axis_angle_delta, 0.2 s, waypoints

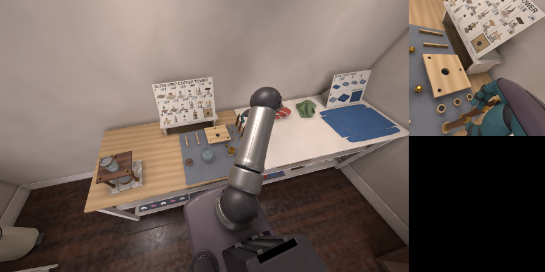R 542 -367 198, 0 0 -100, 84 54 0, 29, tips 15 25 124, 23 69 126, 7 69 125, -10 40 66, -21 39 59. Base. Camera 13 127 920, 57 -19 -80, -32 -95 0

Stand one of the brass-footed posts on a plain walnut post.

position: 0.0 -0.7 -0.6; rotation: -0.43 -0.28 -0.86 0.5; gripper: 3.0; thumb: 0.0 -0.1 0.0; index: 0.0 -0.1 -0.1; middle: 0.0 -0.1 -0.1; ring: 0.0 0.0 0.0; little: 0.0 0.0 0.0
base: 0.0 0.0 0.0
